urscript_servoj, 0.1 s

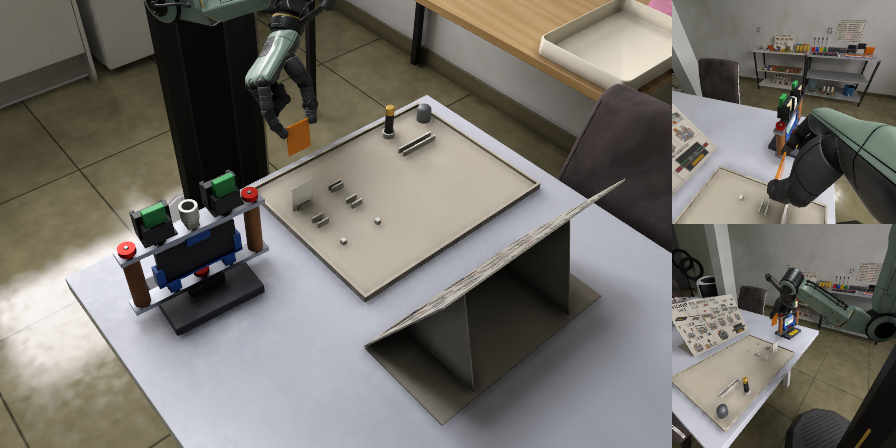R joints -55 -10 127 -43 -95 107, 427 232 1000, 42 36 -84, 61 -79 -4, 29, tips 19 23 149, 19 87 150, 8 54 76, -13 52 67. Torso joints 760. Base. Camera 1455 265 1778, -70 3 -71, 4 100 1
servoj([-0.9665, -0.1753, 2.2110, -0.7559, -1.6630, 1.8650])
rq_move(191)
set_thumb([0.019, 0.023, 0.149])
set_index([0.019, 0.087, 0.150])
set_middle([0.008, 0.054, 0.076])
set_ring([-0.013, 0.052, 0.067])
set_torso([0.760])
set_base([0.000, 0.000, 0.0000])

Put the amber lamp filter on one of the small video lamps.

servoj([-0.8254, -0.1345, 2.2695, -0.7174, -1.6728, 1.7045])
rq_move(224)
set_thumb([0.020, 0.031, 0.148])
set_index([0.020, 0.079, 0.149])
set_middle([0.008, 0.053, 0.076])
set_base([0.000, 0.000, -0.0001])
